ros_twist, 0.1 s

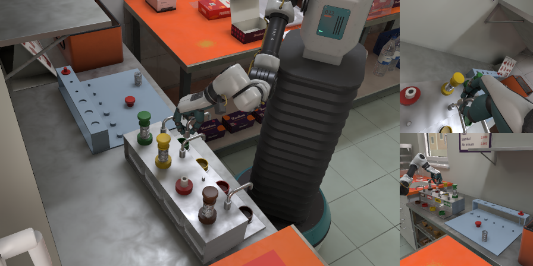R 556 -325 1035, 1 -4 -100, 17 -99 4, 11, tips 15 34 124, 24 61 125, 6 60 125, -10 43 56, -22 42 51. Base. Camera 1414 -35 1834, -72 -21 -67, -34 94 7

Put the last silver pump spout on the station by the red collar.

twist: {linear: {x: 0.122, y: 0.175, z: -0.115}, angular: {x: 0.06, y: 0.07, z: -0.10}}
gripper: {position: 0.000}
thumb: {thumb_x: 0.000, thumb_y: 0.000, thumb_z: 0.000}
index: {index_x: 0.000, index_y: 0.000, index_z: 0.000}
middle: {middle_x: 0.000, middle_y: 0.000, middle_z: 0.000}
ring: {ring_x: 0.000, ring_y: 0.000, ring_z: 0.000}
little: {little_x: 0.000, little_y: 0.000, little_z: 0.000}
cmd_vel: {linear: {x: 0.000, y: 0.000}, angular: {z: 0.00}}
